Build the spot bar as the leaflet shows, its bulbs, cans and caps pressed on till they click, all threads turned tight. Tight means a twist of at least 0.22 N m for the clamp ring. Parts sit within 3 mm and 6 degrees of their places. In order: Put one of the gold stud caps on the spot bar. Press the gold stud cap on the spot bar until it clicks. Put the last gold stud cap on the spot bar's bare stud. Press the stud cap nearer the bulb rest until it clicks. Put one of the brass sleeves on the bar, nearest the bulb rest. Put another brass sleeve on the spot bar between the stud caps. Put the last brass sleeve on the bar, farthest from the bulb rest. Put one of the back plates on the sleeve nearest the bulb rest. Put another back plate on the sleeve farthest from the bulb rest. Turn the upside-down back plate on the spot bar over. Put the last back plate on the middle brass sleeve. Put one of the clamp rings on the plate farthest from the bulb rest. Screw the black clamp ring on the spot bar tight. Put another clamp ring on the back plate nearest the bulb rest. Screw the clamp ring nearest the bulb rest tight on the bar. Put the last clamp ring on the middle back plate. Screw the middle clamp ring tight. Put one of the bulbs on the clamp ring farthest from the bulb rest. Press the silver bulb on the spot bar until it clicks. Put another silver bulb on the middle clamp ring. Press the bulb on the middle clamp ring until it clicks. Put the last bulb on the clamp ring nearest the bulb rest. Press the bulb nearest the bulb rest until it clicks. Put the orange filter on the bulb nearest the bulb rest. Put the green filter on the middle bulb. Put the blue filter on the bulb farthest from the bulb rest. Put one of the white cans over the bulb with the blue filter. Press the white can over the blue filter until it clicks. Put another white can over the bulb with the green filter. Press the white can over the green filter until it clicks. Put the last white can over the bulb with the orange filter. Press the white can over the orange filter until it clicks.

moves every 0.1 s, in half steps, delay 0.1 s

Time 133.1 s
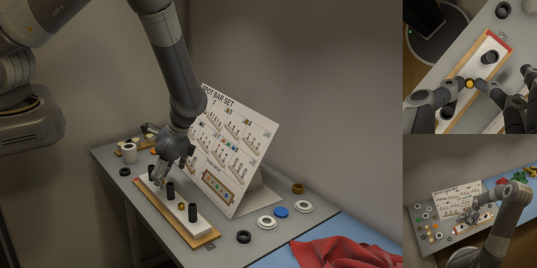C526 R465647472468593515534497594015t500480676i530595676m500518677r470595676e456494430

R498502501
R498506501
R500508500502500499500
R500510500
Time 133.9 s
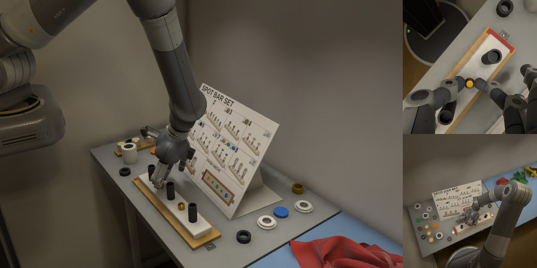C526 R464650472468593516534496594015t500480676i530595676m500518677r470595676e457496429

R500504500
R500506500
R500506500
R500506500
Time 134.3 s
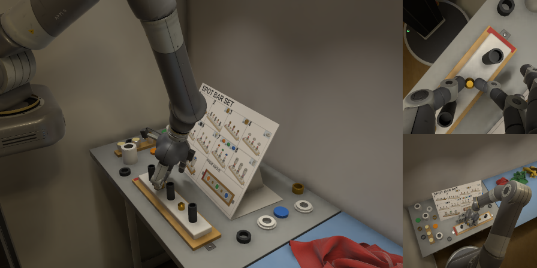C526 R464651472468593516534496594015t500480676i530595676m500518677r470595676e458497429

R500506500
R500504500
hold
hold
Rt500504499m500494498
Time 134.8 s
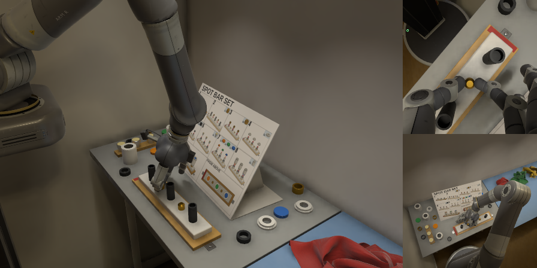C526 R464652472468593516534496594015t500480676i530595676m500518677r470595676e459498430

Rt500501500m500499500
Rt500499500m500501500
Rt500497500m500502500
Rt500496500m500503500
hold
Ri500502499r500502499
Ri500505497r500505497
Rt500499500
Ri500504498r500504498
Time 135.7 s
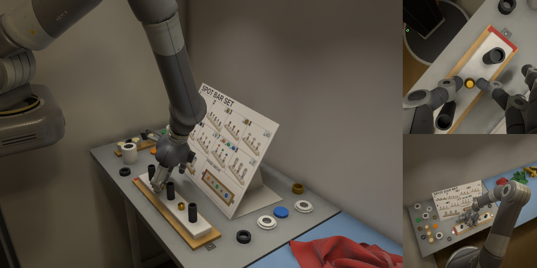C526 R464652472468593516534496594023t500476676i530598675m500522678r470598675e459498430

hold
R500498500
R500496500i500510494m500501500r500510495
R501492502498500501500i500515490r500516490
R501486502496498501500i500516489r500516489
